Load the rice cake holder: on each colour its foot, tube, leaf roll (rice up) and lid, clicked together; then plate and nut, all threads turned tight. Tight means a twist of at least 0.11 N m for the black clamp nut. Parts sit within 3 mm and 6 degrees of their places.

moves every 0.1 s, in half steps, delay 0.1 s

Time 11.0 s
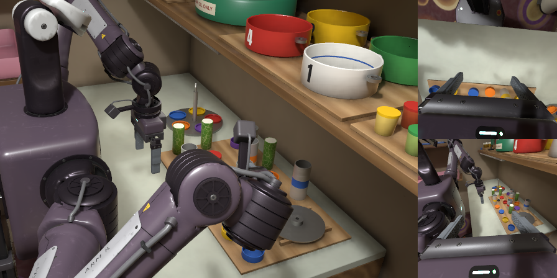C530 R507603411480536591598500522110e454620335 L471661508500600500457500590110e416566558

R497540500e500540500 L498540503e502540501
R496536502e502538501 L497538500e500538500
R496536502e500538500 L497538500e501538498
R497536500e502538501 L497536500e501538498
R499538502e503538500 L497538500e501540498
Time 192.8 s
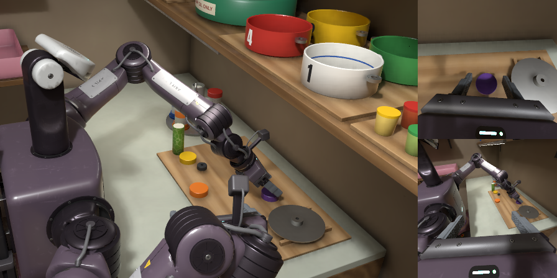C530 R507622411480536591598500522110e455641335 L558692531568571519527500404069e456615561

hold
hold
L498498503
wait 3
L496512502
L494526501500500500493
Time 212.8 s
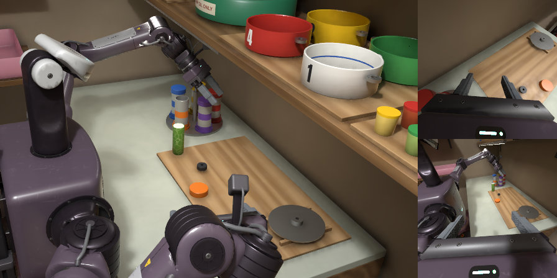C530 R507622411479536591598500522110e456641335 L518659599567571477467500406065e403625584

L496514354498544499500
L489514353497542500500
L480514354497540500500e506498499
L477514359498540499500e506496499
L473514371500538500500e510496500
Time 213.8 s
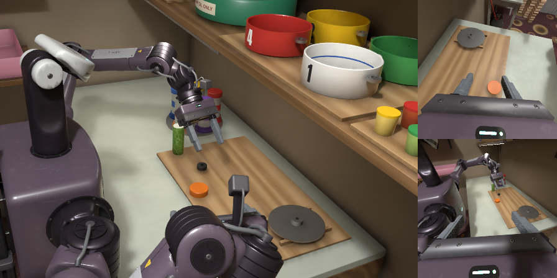C530 R507622411480536591598500522110e456641335 L511666537541571442418500442065e405626584

L498500499
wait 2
L497498500
hold
L496498502
hold
L496500502
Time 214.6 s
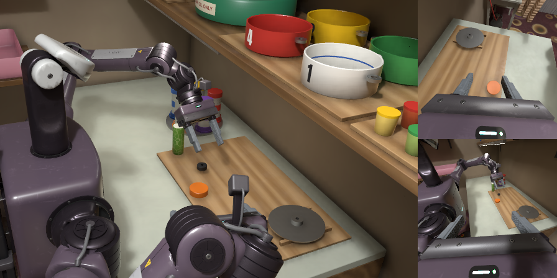C530 R507622411480536591598500522110e456641335 L511666537541571442418500442065e405626584

hold
hold
hold
B500504500
B500514501
B500528501
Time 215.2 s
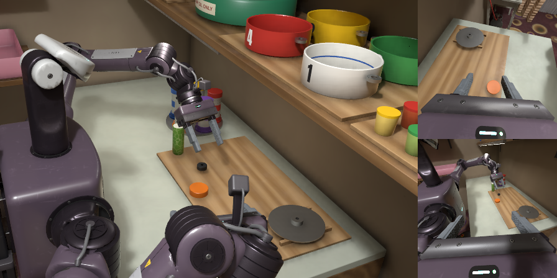C530 R507622411479536591598500522110e455641336 L511666537541571442418500442065e405626585

B500542501
B501552502
B501558502
B500559502
B500556502
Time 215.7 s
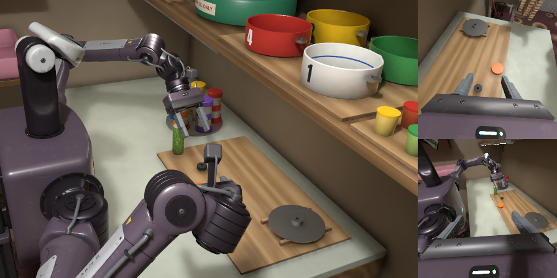C530 R497622434479536591597500523110e447641357 L500666560541571442419500442065e394626606

B500548502
B500538502
B500525501
B501510500
hold
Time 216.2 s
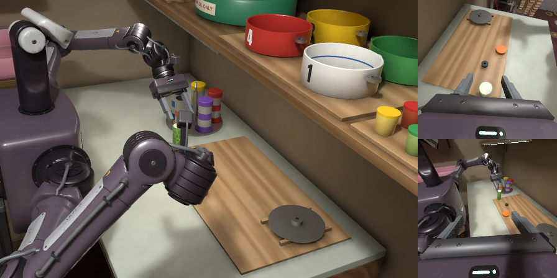C530 R487622457478536591597500523110e436641379 L489666582542570442419500441065e383626627

hold
hold
hold
hold
hold
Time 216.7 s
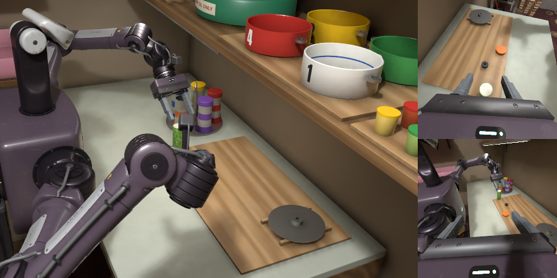C530 R488622455478536591597500523110e437641379 L490666581541571443419500441065e383626627

hold
hold
L497498500497504498487
L496498502492508494500
L493496505483520489500
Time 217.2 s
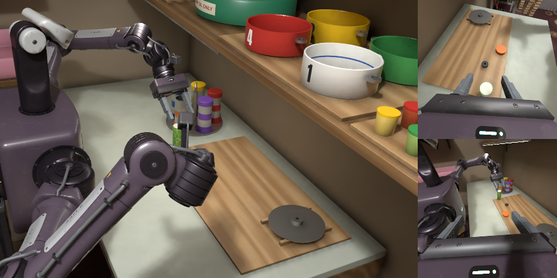C530 R487622456478536591597500523110e437641379 L489666581541570442418500442065e383626628

L492494507473532486500
L491506508467536484500
L489520507465536486500
L491524505475526490500
L494522501487512495500
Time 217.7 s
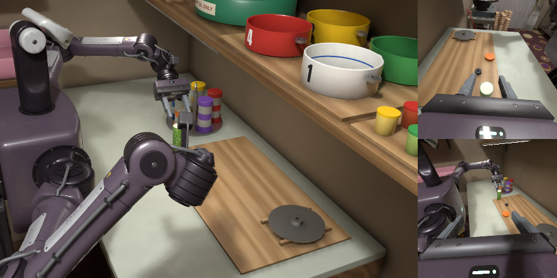C530 R487622456478536591597500523110e437641379 L488668583529548417406500467052e385631629

L496512499
L496504499500502500500
hold
L500498500500500500500
L500500500
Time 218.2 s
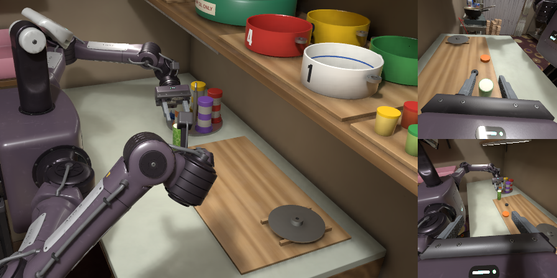C530 R487622456478536591597500523110e436641379 L487671583525542413404500473052e387633629

L497512500
L496522499500500500493
L498522499
L498518499
hold
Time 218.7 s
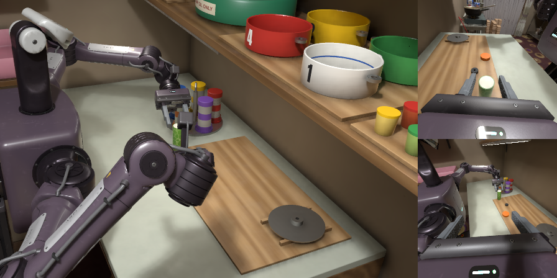C530 R487622456478536591597500523110e437641379 L487675583525542413404500473049e388634629

hold
L497498500500500500490
L497500500
hold
hold
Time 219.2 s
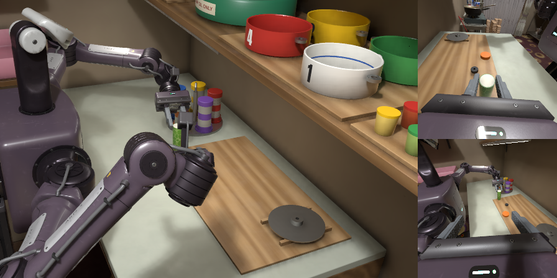C530 R487622456478536591597500523110e437641379 L487676583525542413404500473036e388634630

L503494502500496500500
L512482507500490500500
L535456517501476498500
L555432530501458498500
L568418543500442500500
